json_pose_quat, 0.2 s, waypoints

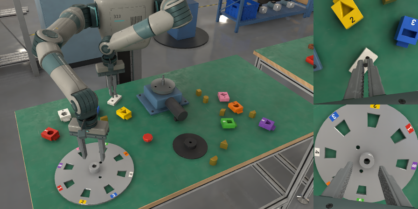R 791 -293 904, -1 0 -100, -42 -91 0, 58. L 375 -148 885, 0 1 -100, 5 -100 -1, 9. Base. Camera 1550 -297 1717, -75 25 -61, 29 96 2
{"right": {"position": [0.791, -0.293, 0.904], "rotation": [0.001, 0.976, -0.216, -0.003], "gripper": 0.058}, "left": {"position": [0.375, -0.148, 0.885], "rotation": [0.003, -1.000, -0.026, 0.001], "gripper": 0.009}, "base": [0.000, 0.000, 0.000]}

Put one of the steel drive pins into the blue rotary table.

{"right": {"position": [0.791, -0.293, 0.905]}, "left": {"position": [0.386, -0.108, 0.938], "rotation": [0.003, -0.999, -0.037, 0.001], "gripper": 0.000}, "base": [0.000, 0.000, -0.001]}
